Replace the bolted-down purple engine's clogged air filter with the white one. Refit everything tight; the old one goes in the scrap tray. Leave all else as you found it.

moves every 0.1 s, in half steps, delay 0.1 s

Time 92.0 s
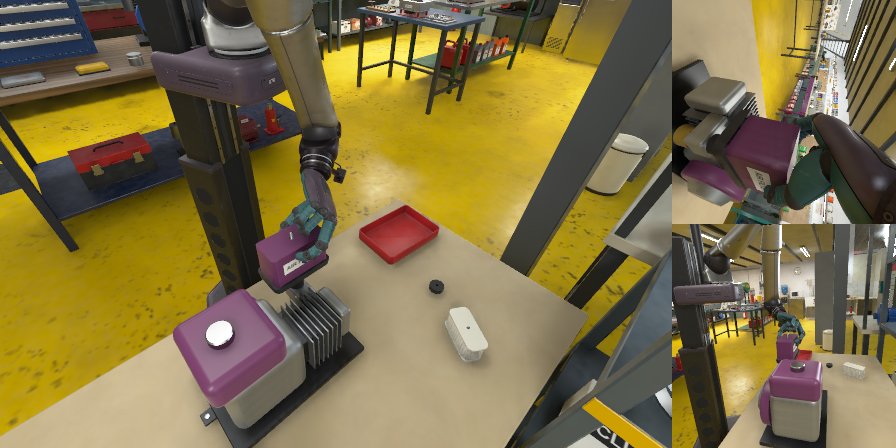C541 R482605357438558447565500424054t515509624i524578625m507578625r490540561l479540555e478493370

R499468503
R499452503r500501497l500501498e481452514
R498430501e472428524
R498404501r500501498l500501498e462400539
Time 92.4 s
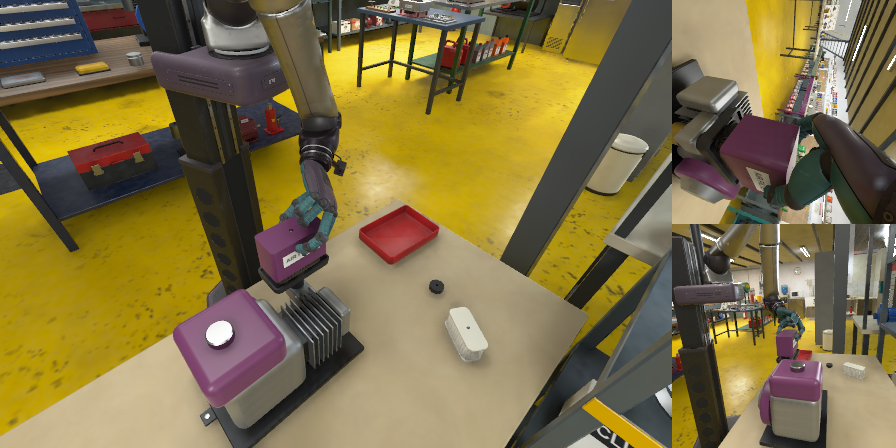C541 R482597357438558447565500424054t515509624i524578625m507578625r490541558l478541553e475485373

R504388507500498500500e462382558
R514384519500494500500e464380572
R534406540500488500500r499501499e486408567
R559444565500482500500e523456545
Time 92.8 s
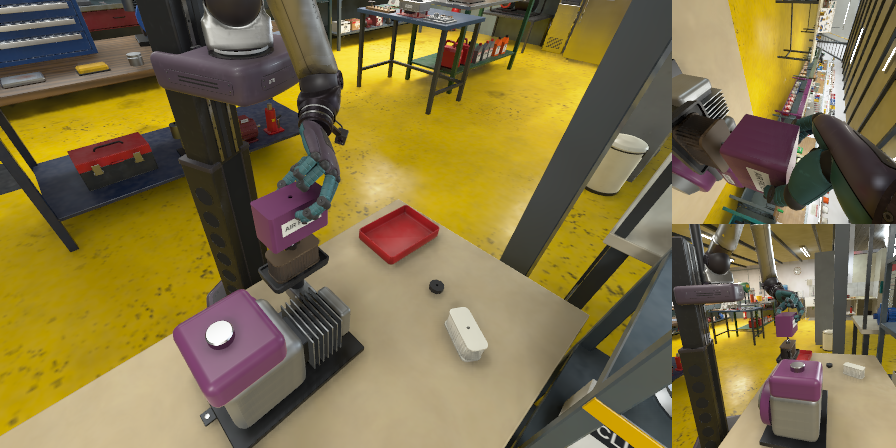C541 R485578360440558445567499426054t515509624i524578625m507578625r490541557l478541552e469465384

R577488583501476502500e562508516
R582526587501470502500
R575556583500466500500
R566578576500462500500
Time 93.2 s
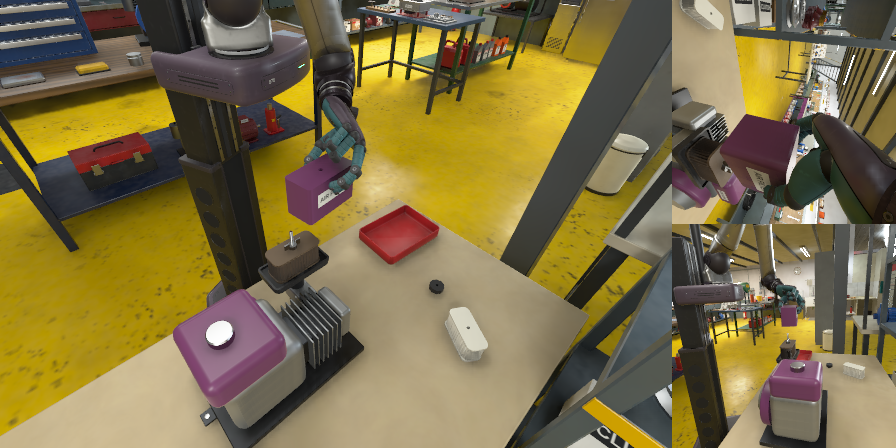C541 R499580374450558436579500439054t515509624i524578625m507578625r490542557l478541551e482471385

R554594565500458500500
R545604557500456500500
R534612548500454500500e608622522
R527618540499454498500e623612557
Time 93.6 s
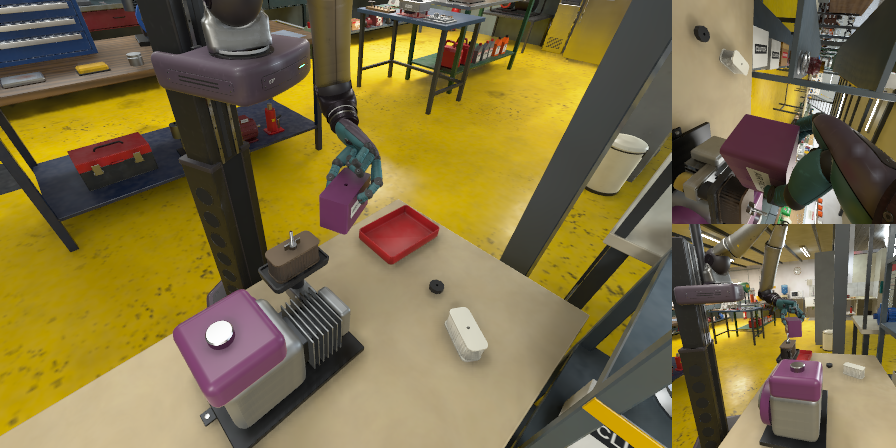C541 R509598384468558425592500461054t515509624i524578625m507578625r490542557l478541551e501492384

R521622533499454498500e629612587
R515624529500456500500e619618605
R511626522500460500500e603626614
R507628515502466499500
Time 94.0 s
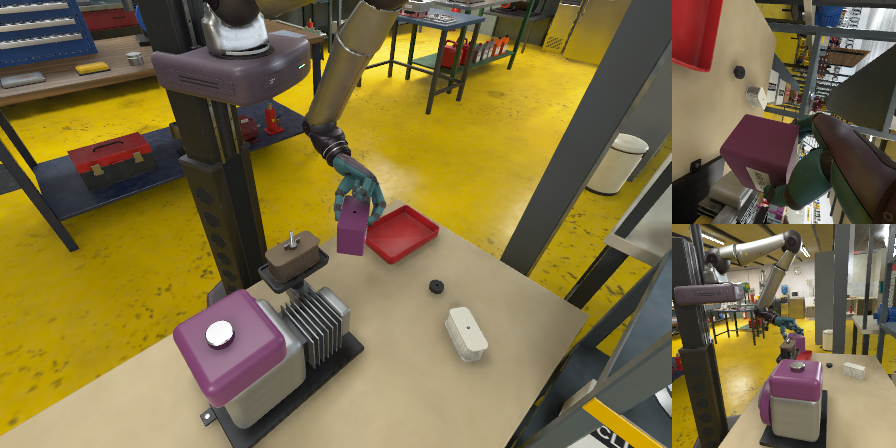C541 R514620389490557419599500487054t515509624i524578625m507578625r490542557l478541551e523513401

R503624510502470499500e564630622
R500616506502476499500e553626639
R499598504500480500500e537612637
R499576503500488500500e515588598
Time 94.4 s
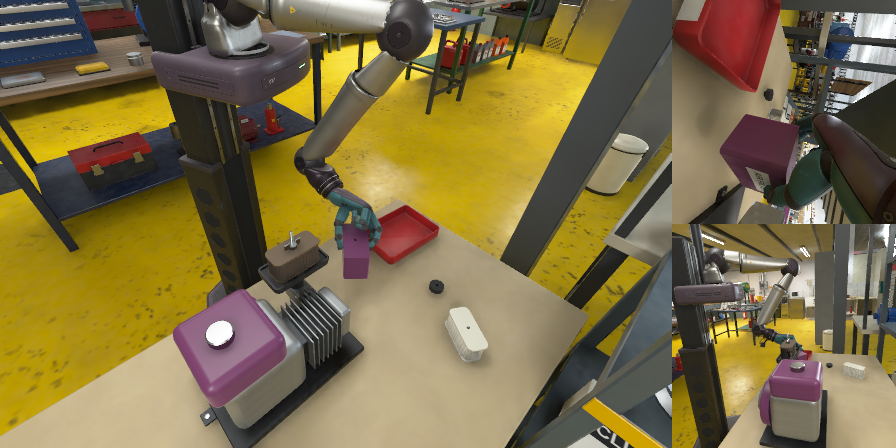C541 R515642390503558418600500504054t515509624i524578625m507578625r490542557l478541551e532536423

R498550501500494500500e503558562
Re501526531
hold
hold
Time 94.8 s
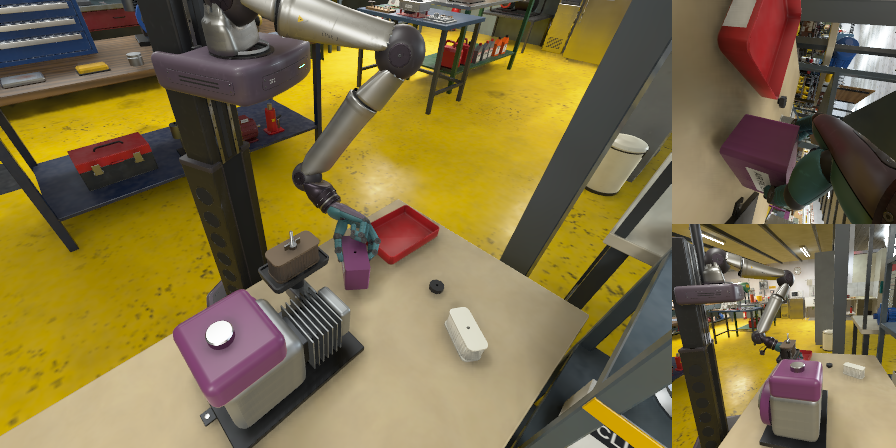C541 R515648390505558419600500506054t515509624i524578625m507578625r490542557l478541551e533543431

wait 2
R497508499501500502500e499508509
R499516498503500501500e502510518
R499520498e500518525
R497518499e500518525
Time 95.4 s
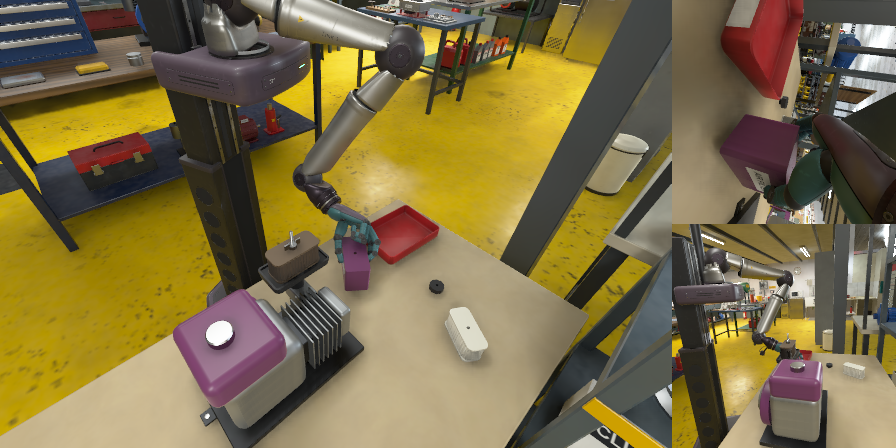C541 R515650390505558419600500507054t515509624i524578625m507578625r490542557l478541551e533545433

R497514499e500514519
R498510501
hold
hold
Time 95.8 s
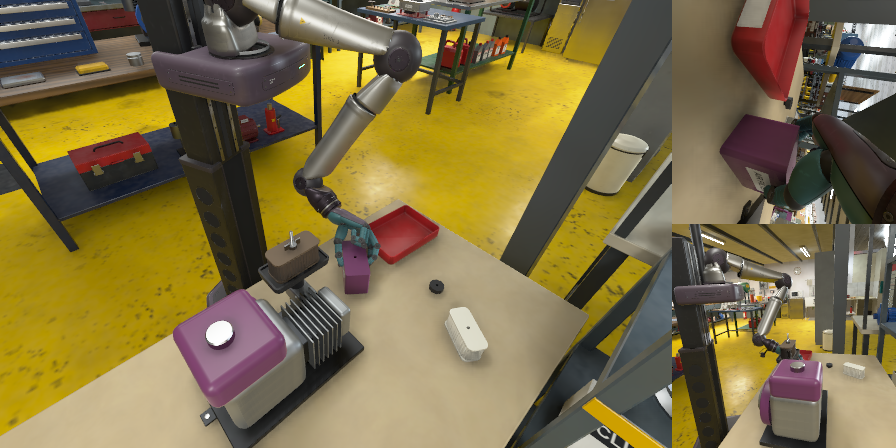C541 R515653390505559419600500506054t515509624i524578625m507578625r490542557l478541551e533547436

hold
R497500499t501517499i499491499m499492499r500501499
Rt500506500i500497500m500497500
Rt500499500i500501500m500501500r500499500
Rt500497500i500503500m500503500r500499500
Rt500495500i500505500m500505500
Rt500487500i500518500m500518500r500499504l500499501
Rt500490500i500515500m500515500l501498505
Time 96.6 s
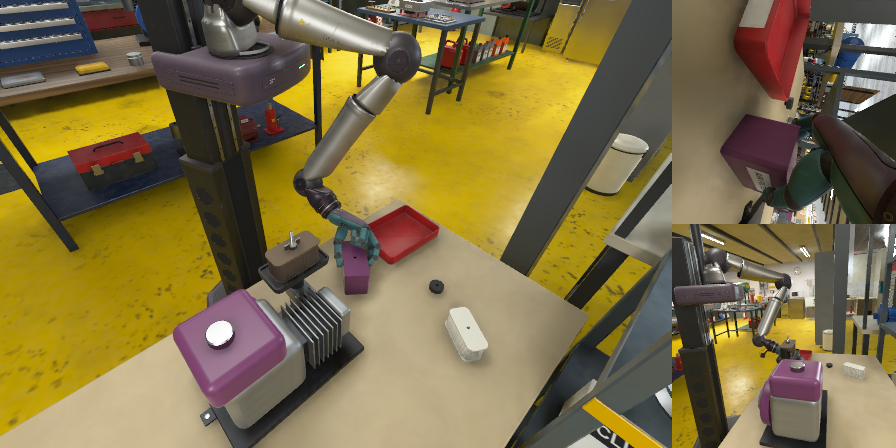C541 R515653390505559419600500506068t515502625i524585626m506585626r490541557l478541552e533547436

Rt500496500i500510500m500510500r500499508l500499504
Rl500499503
R498498501l500500502
R498496501r500500502
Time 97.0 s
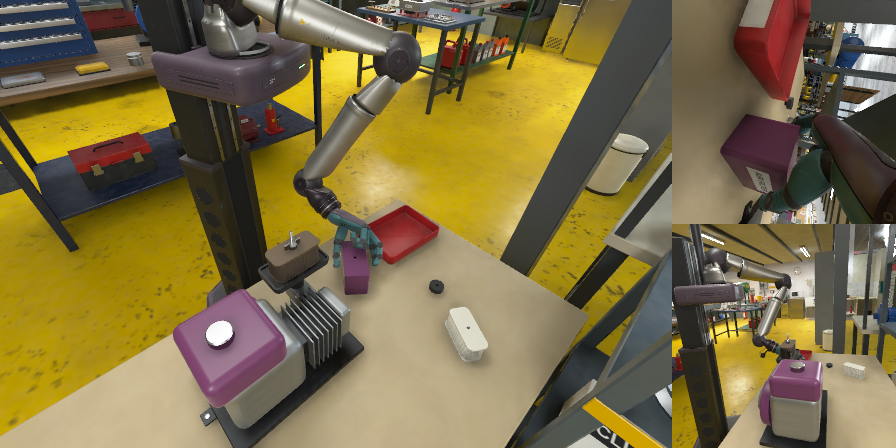C541 R515653390505559419600500506082t515498625i524595626m506595626r490540564l478540556e533547435

R498482507l501500502
R498466513r500500501
R497440524l500500502
R497422530500502500500
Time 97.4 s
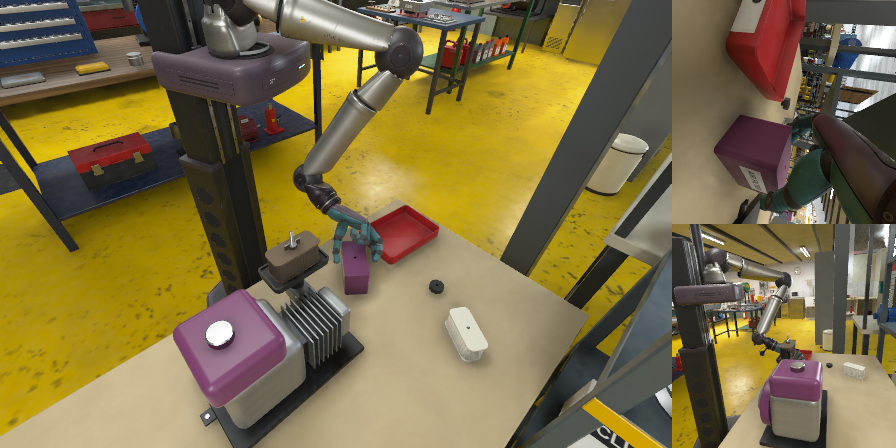C541 R515648392505559419600500506082t515498625i524595626m506595626r490540566l479539558e534543437

R496420528504516501500
R496430520508530499500
R497440511510540499500
R495444504512544498500
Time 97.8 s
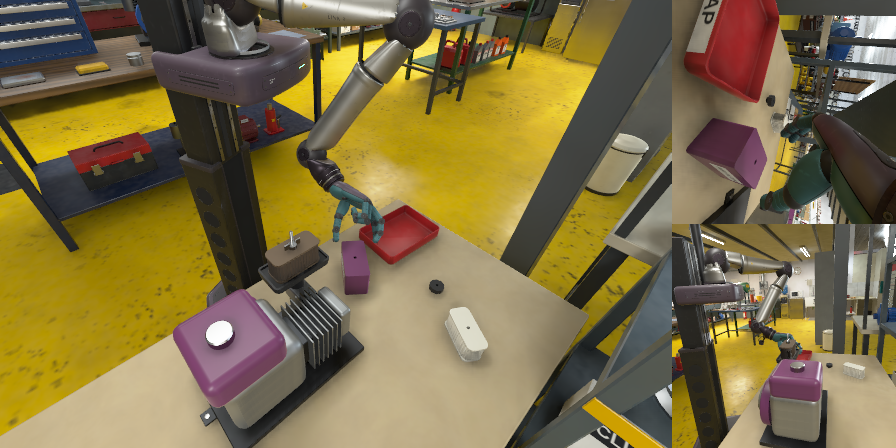C541 R514635397494562422600500492082t515498625i524595626m506595626r490540566l478540559e536526435

R494446500512544498500
R491448497512544498500
R489452493511544496500
R488456489511544496500
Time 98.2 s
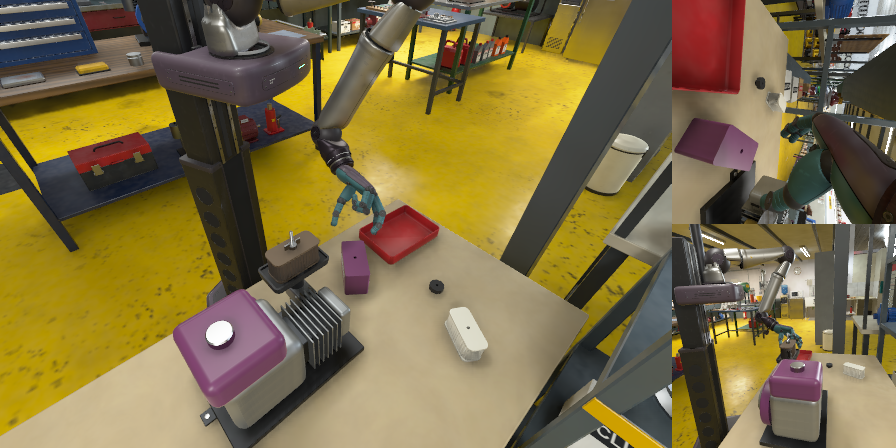C541 R513626397474568431594500466082t515498625i524595626m506595626r490540566l478540559e534509429

R489460487511544494500
R489462487511544494500
R489464485510546493500
R489464485508544493500
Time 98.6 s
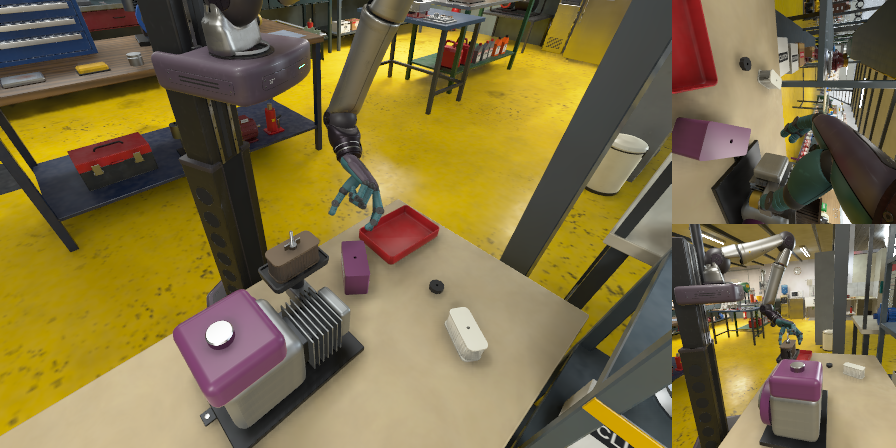C541 R510619395460573445581500441082t515498625i524595626m506595626r490540566l478540559e530496422

R489468485508544493500
R488468483508544491500
R486470483508544491500
R486472483508544491500
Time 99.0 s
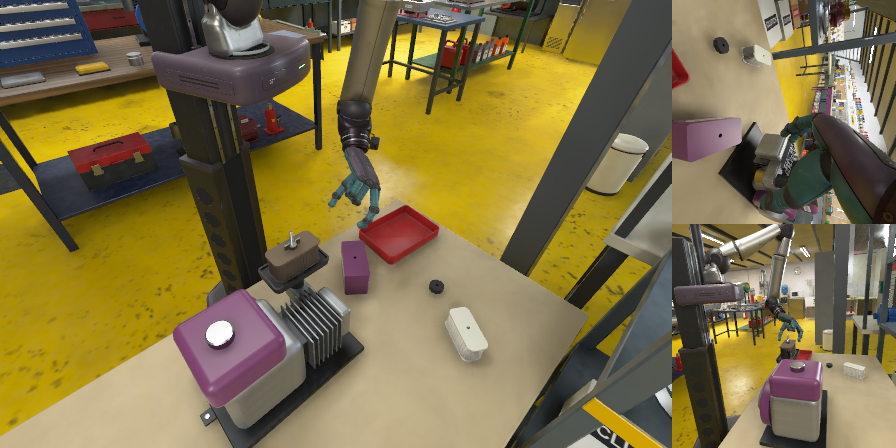C541 R508614393451578461562500422082t515498625i524595626m506595626r490540566l478540559e523486416

R486474483507544489500
R488474481507544489500
R488474481505544490500
R486476481505544490500
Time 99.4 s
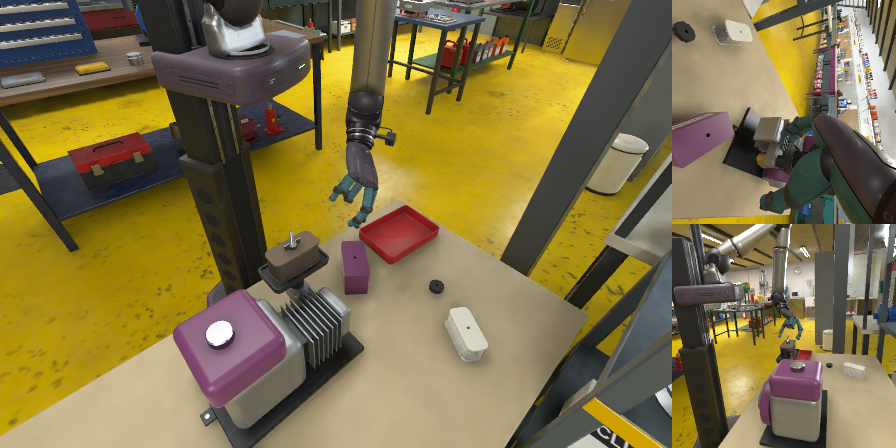C541 R506610390447582478539500408082t515498625i524595626m506595626r490540566l478540559e517479411

R486476481503544489500
R486478481503544489500
R486478481503544489500
R484478482501544489500
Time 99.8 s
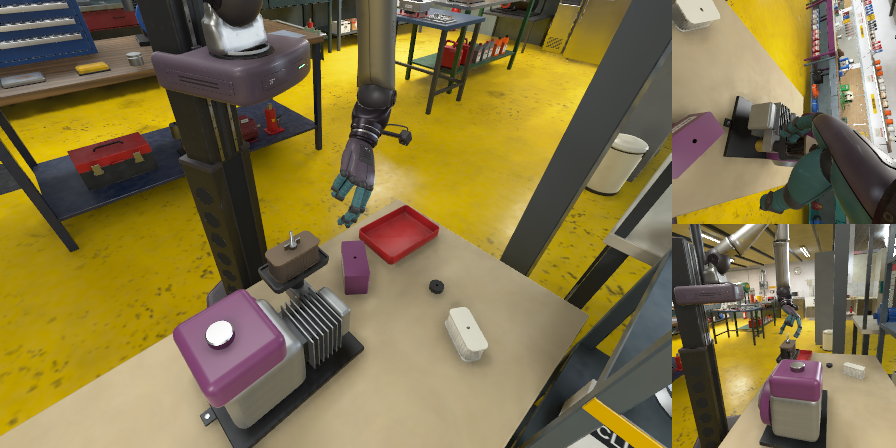C541 R504606388449586494513500401082t515498625i524595626m506595626r490540566l478540559e511473407

R484478482500544487500e462478474
R484478482498544488500e462480474
R484480482498544488500
R484480482498544488500
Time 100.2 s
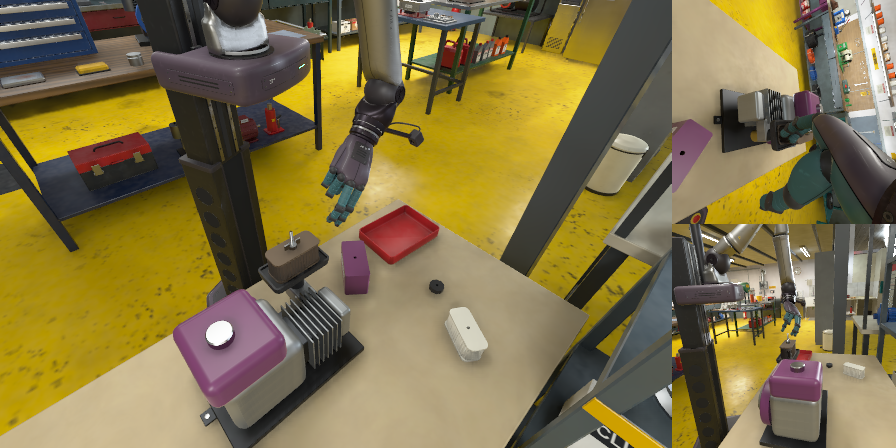C541 R502602385456590506486500401082t515498625i524595626m506595626r490540566l478540559e504470403

R484480482498544488500
R482480483496544489500
R482480483496544489500
R483480480494544489500
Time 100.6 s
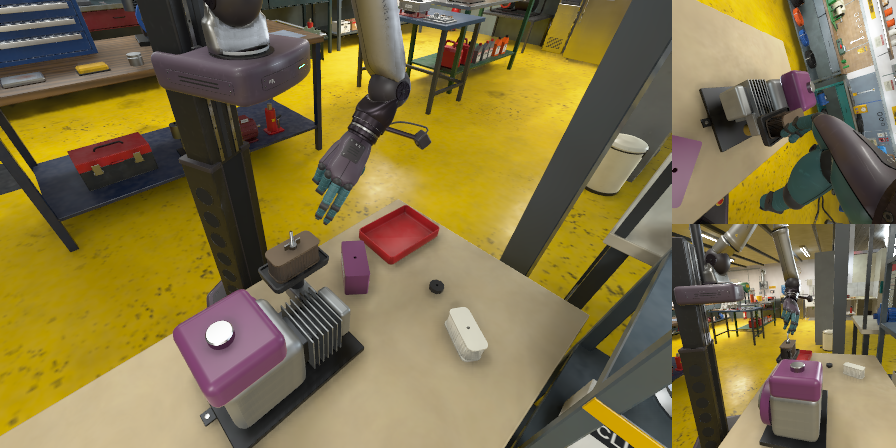C541 R499599382466593515460500409082t515498625i524595626m506595626r490540566l478540559e499466401

R481480481495544491500e467488483
R481480481493544492500e467490483
R481480481493544492500
R481482481493544492500
